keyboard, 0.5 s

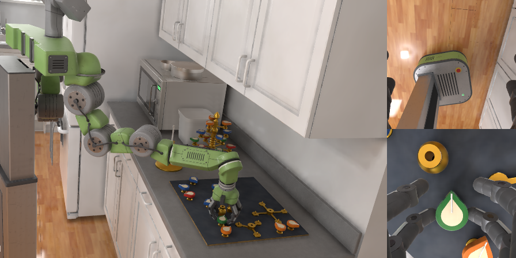R 225 852 1415, 9 96 25, 95 0 -33, 46, tips 18 -31 147, 18 31 147, -18 24 147, -18 -24 147. L -679 857 2136, 0 100 0, 92 0 39, 126, tips 18 74 147, 18 -74 147, -18 -74 147, -18 74 147. Base. Camera 893, 4 35 94, 99 -13 0

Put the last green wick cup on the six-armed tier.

R> d1 r32 w8 e2 x1 middle 0 -2 0 ring 0 3 0
